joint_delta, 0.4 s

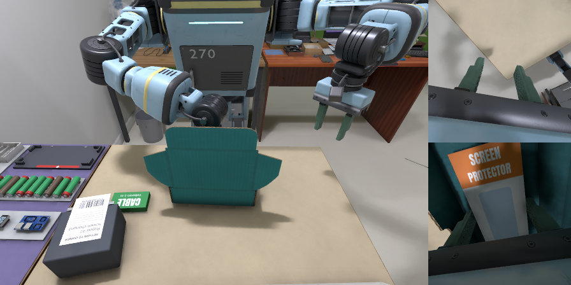R joints 108 9 -102 80 82 -75 -16, 519 -3 826, 5 0 -100, 100 -3 5, 82. L joints 125 59 -101 111 94 -86 1, 467 301 961, 0 1 -100, -77 -64 0, 50. Torso joints 426. Base. Camera 949 25 1293, -79 -4 -62, -4 100 -1

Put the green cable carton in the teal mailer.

R561544534571543453506510 L502499501500501498501500 T499 B500500500
